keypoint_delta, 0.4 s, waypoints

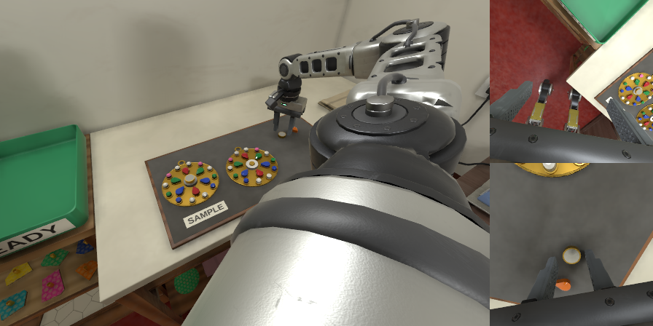R 132 428 594, 0 100 0, -86 0 50, 40. L -360 162 141, 0 100 0, 50 0 87, 110. Base. Head -60 45. Camera 1251, 0 71 71, 100 0 0

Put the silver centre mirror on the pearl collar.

R500515500499500501499500501 L500500500 B500500500 E500500
